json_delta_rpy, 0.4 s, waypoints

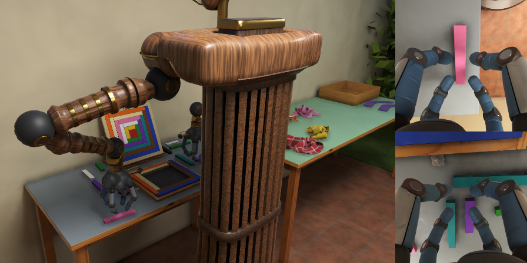R 464 -248 863, 5 0 -100, 66 -75 3, 48, tips 0 -34 179, 33 1 179, 0 34 179, -34 1 178. L 274 354 863, 0 0 -100, -78 -63 0, 47, tips 0 34 179, 34 0 179, 0 -33 179, -34 0 179. Base. Camera -905 949 1715, 70 -62 -36, -66 -75 1

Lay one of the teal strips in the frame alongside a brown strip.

{"right": {"position": {"x": -35.8, "y": -124.2, "z": -0.4}, "rotation": {"roll": -0.1, "pitch": 2.8, "yaw": -1.4}, "thumb": {"thumb_x": 0.0, "thumb_y": 0.5, "thumb_z": -0.7}, "index": {"index_x": -0.8, "index_y": 0.1, "index_z": -0.1}, "middle": {"middle_x": 0.0, "middle_y": 0.1, "middle_z": 0.0}, "ring": {"ring_x": -0.1, "ring_y": -0.1, "ring_z": 0.0}}, "left": {"position": {"x": 0.0, "y": -0.4, "z": -0.1}, "index": {"index_x": 0.1, "index_y": 0.1, "index_z": 0.0}, "middle": {"middle_x": 0.0, "middle_y": 0.5, "middle_z": 0.1}, "ring": {"ring_x": -0.2, "ring_y": -0.3, "ring_z": 0.0}}}
